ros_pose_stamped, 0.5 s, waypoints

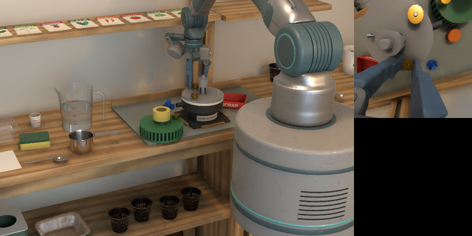R 700 156 116, 1 0 -100, 33 94 0, 23. Base. Camera -1252 514 867, 90 -14 -41, -15 -99 2
pose: {position: {x: 0.6999, y: 0.1560, z: 0.1162}, orientation: {x: 0.166, y: 0.986, z: 0.002, w: 0.003}}
gripper: {position: 0.0232}
base: {forward: 0.0000, left: 0.0000, turn_left: 0.000}

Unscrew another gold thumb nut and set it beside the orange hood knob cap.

pose: {position: {x: 0.6917, y: 0.1557, z: 0.1167}, orientation: {x: -0.154, y: 0.988, z: 0.002, w: 0.005}}
gripper: {position: 0.0184}
base: {forward: -0.0009, left: 0.0000, turn_left: 0.000}
